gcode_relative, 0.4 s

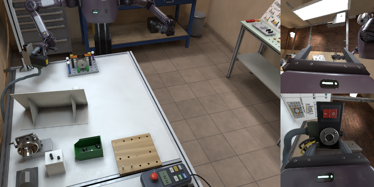R 561 -477 258, 91 -41 -1, 7 13 99, 72. L 250 442 320, 45 -69 57, -84 -55 0, 110. Base. Camera 2182 13 1282, -75 12 -65, 13 99 3

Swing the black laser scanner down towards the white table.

T1 G91 G1 X0.4 Y0.2 Z0.3 A-20.7 B8.4 C-1.4 S63.1
T2 G91 G1 X0.2 Y0.6 Z-0.3
